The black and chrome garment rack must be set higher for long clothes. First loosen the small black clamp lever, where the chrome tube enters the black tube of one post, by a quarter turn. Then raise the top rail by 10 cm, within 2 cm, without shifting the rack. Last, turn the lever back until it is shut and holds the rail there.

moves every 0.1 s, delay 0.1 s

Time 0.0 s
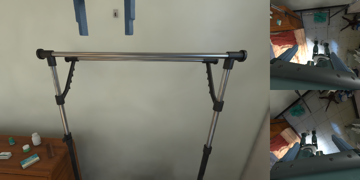C521 R586498284500600500592499460110e586478218 L481497331500600500592499460110e433478285

hold
R500497500 L500497500
R500490500e500491501 L500490500e501491500
R500482500e500482500 L500482500e500482500
R500478500e500478500 L500478500e500478500
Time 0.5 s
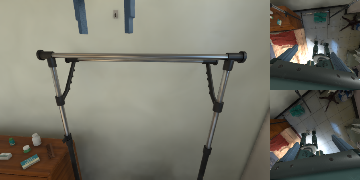C521 R586497284500600500592499460110e586479218 L481497331500600499592499460110e433479285

R500479500e500479500 L500479500e500479500
R500484500e501480498 L500484500e498480500
R500492500e501488498 L500492500e498488500
hold
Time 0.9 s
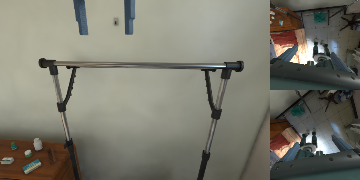C521 R586498284501600499592499460110e586479218 L481498331500600500592500460110e433479285

hold
hold
hold
R494505509502501502460e505503504 L494509503501500500460e488504504
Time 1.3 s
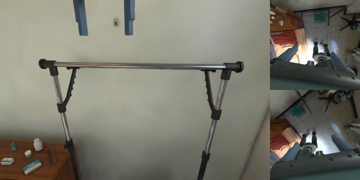C521 R586498284500600500592499460110e586478218 L481498331500600500592499460110e433478285

R487510520505502504460e510506509 L487520507502499500460e475511509
R480517532508504507460e516511514 L478531512503499499460e462520514
R475521540510505509460e519515518 L473539515503499499460e455529519
R474522543511505510465e521518521 L471542516504498499460e455536521
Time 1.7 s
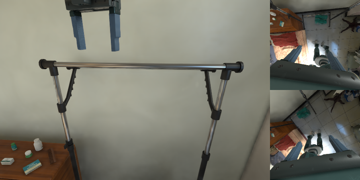C521 R580503295493599509590510457087e590481221 L474508334501600503592500461083e423483288

R473522544512505510500e520521523 L471543516505498498463e458541520
R473522545513506511500e519522522 L471543516505498498500e461544517
R473520545513506511500e513518519 L471542516504498499500e467542511
R474519544514506511500e507513515 L472542516504498499500e470541507
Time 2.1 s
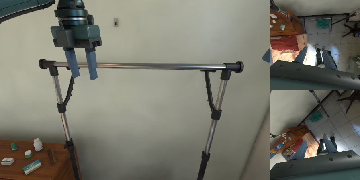C521 R568513314479594527583531453056e598489231 L461527341503599510593501464047e404500297

R474519544514506511500e504511513 L471543516505498499500
R475518543514506512500e503510513 L471543516505498499500
R477516541514506512500 L472542516505499499500
R479515540514507511500 L472543516505499499500e478542494
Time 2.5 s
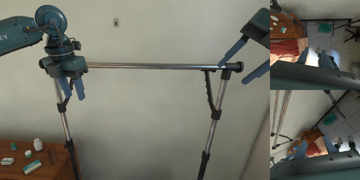C521 R557521333468582547571554455056e601494238 L448546348504598517594502467041e392518297

R479514539514507511500 L472543517505498499500
R480513537514506511500 L472543517505497499500
R482511535513506511500 L472542517505498499500
R484509534514506511500 L473542518506498498500
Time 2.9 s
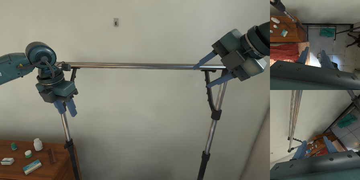C521 R548527349461564566556573462056e601499244 L436566355505597525595502470041e383535294

R484509532514506511500e491503513 L473543518506497498500
R485508531514507511500 L473544518506497499500
R487506530514507511500 L473543519507498499500
R488504528514506511500 L473543519508497498500
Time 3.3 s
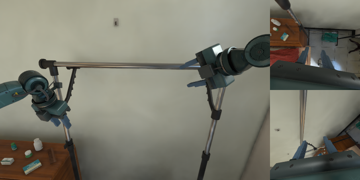C521 R541530363458542581539588474056e597500250 L424585363506594533596503474041e378548287

R489503526513506511500 L475542519508497498500e494509485
R490501524513506511500e454483515 L475542520508497498500e496501489
R492499523514506511500e459493517 L475542521508497498500e497498494
R494498522514507511500e470505519 L476543522509496497500e499496499
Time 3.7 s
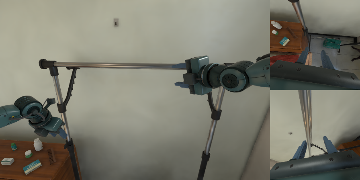C521 R536532374460519590521597489056e582495257 L412604371507589545598503478041e375553280

R495498520514507511500e482513520 L478542523510496497500e501493505
R495497518514506511500e490519520 L480542525512495497500e505492513
R496497516513506510500e496523520 L482541527513495496500
R497497513511505509500e501523516 L487533524513495496500
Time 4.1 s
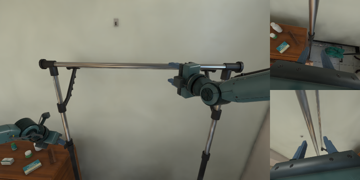C521 R533531383468493595505600509056e573500265 L402623381507581559599503485041e376550282

R499497509509504507500e504521513 L492524520512495497500
R499497505506503505500e504517510 L498515514509496497500
R500497504504502504500e504512506 L501508509506498498500
R500499502503501502500 L501504505
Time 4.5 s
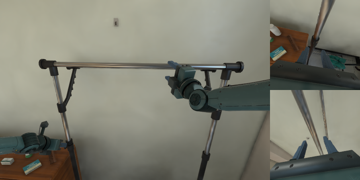C521 R533530386475479595496598520056e574509271 L398633389506570571600500491041e380550290

hold
R499500500500500500500 L501499501
hold
hold
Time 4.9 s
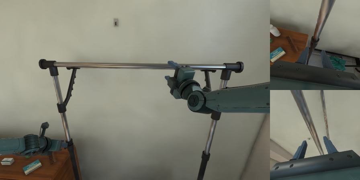C521 R533530387476477594495597522056e574511272 L398633390506569572600500491041e381550292

R497498509500500500492e500509504 L500507505500500499488
R494495518e497518510 L499514510
R493495526e493525514 L500518514e512510517
R492494529e489530515 L500518516e513513517
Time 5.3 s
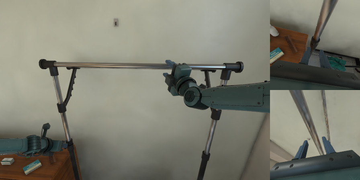C521 R531528392476477594495597522048e574515274 L398637393506569572600500491029e383551295

R493494525e488529513 L500516513
R495495519e488523510 L501511512
R498498510 L501506506
R500500503
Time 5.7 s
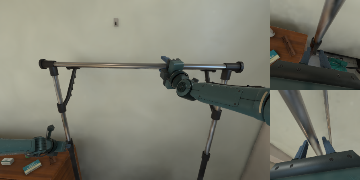C521 R528526402476478595495597522048e569526280 L398643398507569572600500491029e388555302

hold
R501500500500500500460 L500499500500500500470
R500500500500500500460
R500500500500500500460
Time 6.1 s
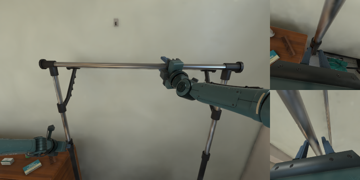C521 R528526402476478595495597522040e568528281 L398643398506569572600500491022e389556302

R500500500500500500464
L501500500500500500500
hold
hold
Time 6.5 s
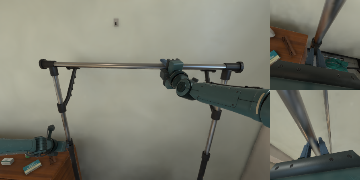C521 R528526402476478595496598522025e568528281 L398643398506569572600501492009e389556302

hold
L503501499500495498504
L504501499499490497500
L505501500500486496500
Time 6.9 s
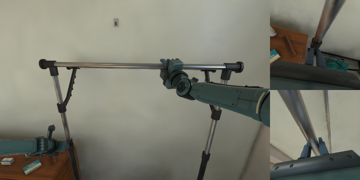C521 R528526402476478595497598522025e568527280 L399643398502569572600501497009e388557302

L506501500500484495500
L506501500500482494500
L506501500501482493500
L506501501501482493500
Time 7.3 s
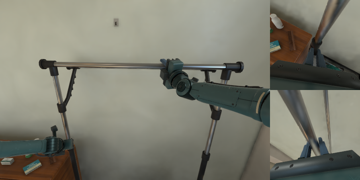C521 R528526402476478595497598522025e568527280 L401643398486569571597497522010e389560302

L505501501501482493504
L505501501501482494500
L505501501502482494500
L505501502503482494504
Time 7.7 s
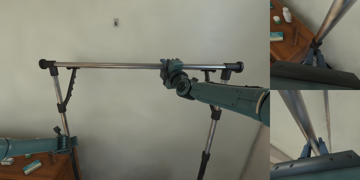C521 R528526402476478595497598522025e568527280 L403643399470569566587492548011e393562306

R500499500500499503500 L504501502503482494500
L504501502503482495500
L504501502503482495504
L503501503504481495500
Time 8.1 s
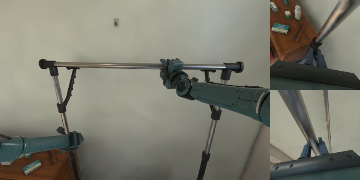C521 R528526402476478595497598522025e568527280 L404643401456568558571486569012e399566311

L503501503504481496500
L503501503504482496504
L502502503504482496500
L502502503504481497500
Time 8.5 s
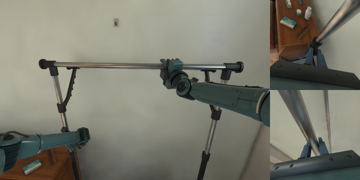C521 R528526402476478595497598522025e568527280 L406643402444568548549480585013e408569316

L502502504505481497500
L501502504505480498504
L500502504505481498500
L500502503504485498500
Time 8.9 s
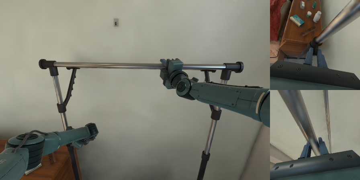C521 R528526402476478595497598522025e568527280 L407642404434567534523475594014e421573321

L500502502504489499504
hold
L499503500502497499500
hold
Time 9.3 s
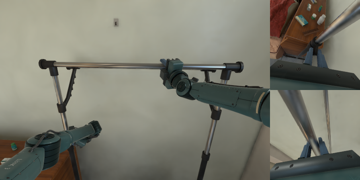C521 R528526402476478595497598522025e568527280 L407642405430566527511472595015e431575323

hold
R500490499
R500480499
R500464499
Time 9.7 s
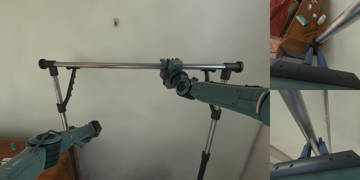C521 R528525402476479595497598521025e567527280 L407642405430566527510472596015e432575323

R500455498
R500452498
R500451498
R500460498
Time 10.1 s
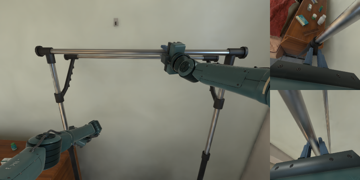C521 R528509402475480595498598520025e566521278 L407642405430566527510472596015e432575323

R500471498
R500483498
hold
hold
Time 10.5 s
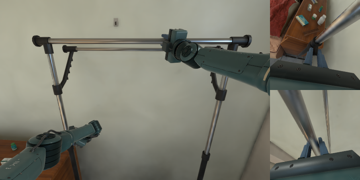C521 R528501402475480595498598520024e563517278 L407642405430566526510472596015e432575323

hold
L499503498500505499490
L499502497500510500500
L499502495499514500500
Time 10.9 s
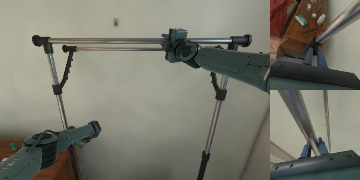C521 R528500402475480595498598520024e563517277 L407642405431567529514473595015e430575323

L499502495499517500500
L498502494498519500500
L498502494498519500500
L498502495498519500500
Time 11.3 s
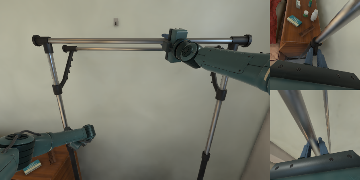C521 R528500402475480595498598520024e563517278 L406642403439567542538478590014e415571319

L498502495498519500500
L498502495499519500500
L497502495499519501500
L497502495499519501500
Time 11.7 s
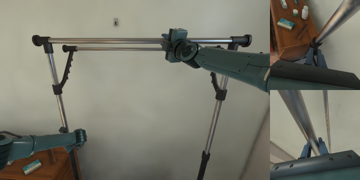C521 R528500402475480595498598520025e563517277 L405642401451568554562483577013e404568313

L497503495499519501500
L497503496498519501500
L497503496498519502500
L497503496499519502500
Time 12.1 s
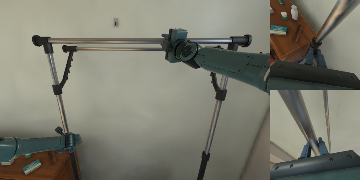C521 R528500402475480595498598520025e563517278 L403642399465569563581489558012e396564308

L497503496499520501500
L497503497499520501500
L497503497499519501500
L497503498499519502500
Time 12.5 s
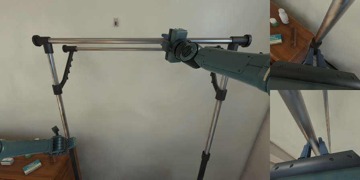C521 R528500402475480595498598520025e563517278 L402642398480569569594494533010e391561303

L497502498500520502500
L497502499500520501500
L497502499500519501500
L498503499500517501500
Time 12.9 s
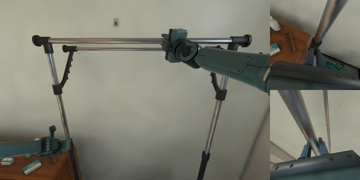C521 R528500402475480595498598520025e563517278 L399643397496569572600499507010e388559300

L499503499500515501500
L500503499500512500500
L501502500500509500500
L501502500500506500500
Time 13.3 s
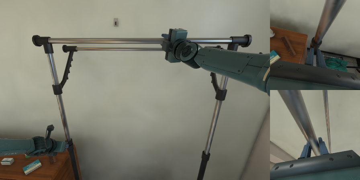C521 R528500402475480595498598520025e563517278 L398643397508570571599500490010e388555301

hold
hold
hold
R500499498501500504519 L501502498501504500518
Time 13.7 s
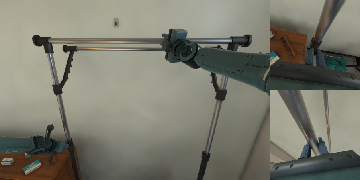C521 R528500402476479595498598521025e562517278 L398643398509570571599500488010e389554303

hold
hold
R499505500500499501500
R500505495500499500540e506493496 L500496496500501500540
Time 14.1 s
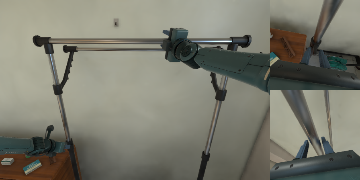C520 R529499402477477595495597522044e563517278 L398643398511569571599500485028e390554304

R502506484500499500540 L498487488500500501540
R507507470500500500540 L494476478500500501540
R511510460500500500540 L494469469501500500540
R511511457499500500540e522464469 L497469467500500499540
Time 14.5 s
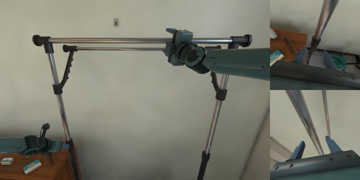C521 R531502392476477594494597522075e570510273 L397636391510569571599500485059e384550297

R510511460e507462468 L497471469500501500540e477504451
R509509466e501469473 L496475474500501500537e485500461
R507508476e501481481 L495482481e491497473
R505505486e500489489 L499489490
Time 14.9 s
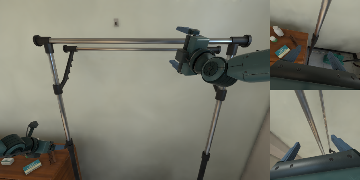C520 R535506376476477594494597522110e577495260 L395624378511569571599500485095e374551277

R501503495e499496496 L499496496
Re499499500
hold
hold
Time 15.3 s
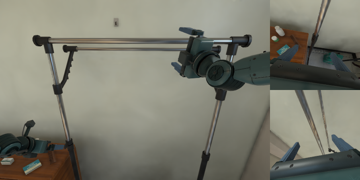C521 R536507373476478594494597522110e577492256 L395622376511569571599500485110e373550272

hold
hold
hold
hold
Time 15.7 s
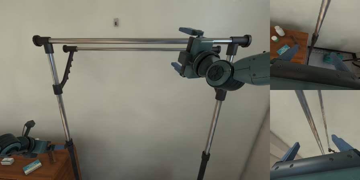C521 R536507374476478594494597521110e576492257 L395622376511569571599500485110e373550273

hold
hold
hold
hold
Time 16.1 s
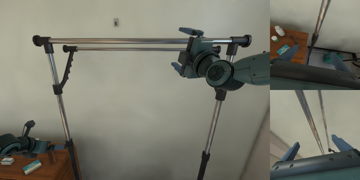C521 R535507374476478594494597521110e576492257 L395622376511569571599500485110e373550273

done
